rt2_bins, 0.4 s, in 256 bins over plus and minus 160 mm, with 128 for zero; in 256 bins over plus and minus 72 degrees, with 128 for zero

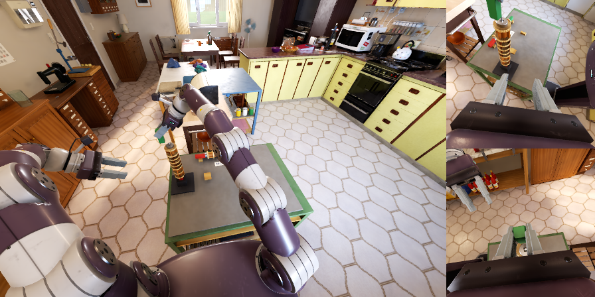R 571 162 427, 0 71 -70, 100 0 0, 23. L 442 300 370, 19 -70 -69, -96 -27 1, 52. Base. Camera 23 -14 834, 69 -14 -71, -19 -98 0

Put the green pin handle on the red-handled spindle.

0 128 127 128 128 128 128 211 128 128 128 128 128 128 114 128 128 128
